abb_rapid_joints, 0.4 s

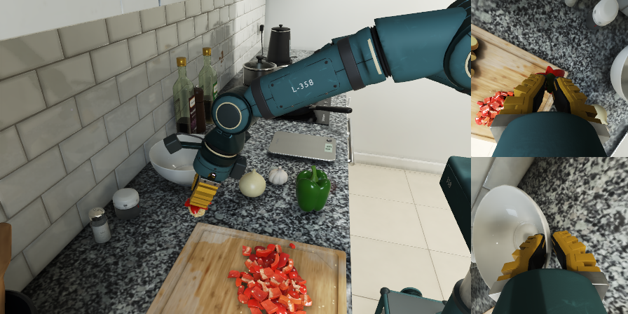R joints -11 68 -15 59 -27 19 63, 824 -114 79, 62 -1 -78, -47 -80 -37, 6. L joints -2 49 -9 70 -21 40 26, 742 247 162, 37 5 -93, 30 -95 7, 8. Torso joints 186. Camera 536 730 549, 23 -83 -50, -96 -27 1
T_ROB_R: MoveAbsJ [-11.5,68.0,-15.1,58.7,-26.7,19.2,62.6], vmax, fine, tool0;
T_ROB_R: g_MoveTo 5.8;
T_ROB_L: MoveAbsJ [-2.2,48.7,-9.0,69.9,-21.4,39.9,26.0], vmax, fine, tool0;
T_ROB_L: g_MoveTo 7.5;
Set_torso [185.6];

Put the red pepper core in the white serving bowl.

T_ROB_R: MoveAbsJ [-11.5,67.7,-15.3,59.3,-26.7,18.3,62.8], vmax, fine, tool0;
T_ROB_R: g_MoveTo 0.0;
T_ROB_L: MoveAbsJ [-6.8,53.5,-5.4,63.6,-24.1,40.5,18.5], vmax, fine, tool0;
T_ROB_L: g_MoveTo 2.2;
